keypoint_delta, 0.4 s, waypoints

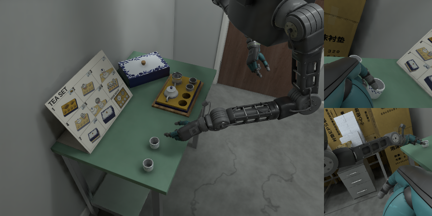R 515 798 1024, 55 61 -58, -73 0 -69, 39, tips 15 10 124, 15 84 126, 6 44 74, -10 40 66. L 41 890 728, -65 56 52, 62 -2 78, 42, tips 15 -8 124, 15 -86 125, 6 -43 74, -10 -40 66. Base. Camera 970, 0 72 70, 100 0 0

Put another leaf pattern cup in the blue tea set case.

R500500500t500500500i500500500m500500500r500500500 L481502445478501483489500465t500500500i500500500m500500500r500500500 B500500500
